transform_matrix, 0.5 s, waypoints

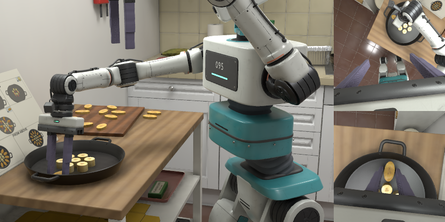R 629 -92 24, 15 17 -97, 73 -68 0, 39. L 440 -19 405, 0 0 -100, 0 -100 0, 128. Base. Camera 804 1228 556, -36 -90 -26, -93 37 -1
right matrix: 0.662 0.734 0.155 0.629 0.714 -0.680 0.167 -0.092 0.228 0.000 -0.974 0.024; gripper: 0.039
left matrix: 1.000 0.000 0.000 0.440 0.000 -1.000 0.000 -0.019 0.000 0.000 -1.000 0.405; gripper: 0.128
base: 0.000 0.000 0.000

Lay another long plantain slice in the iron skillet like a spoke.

right matrix: 0.738 0.658 0.151 0.608 0.644 -0.753 0.134 -0.149 0.201 -0.002 -0.980 0.082; gripper: 0.049
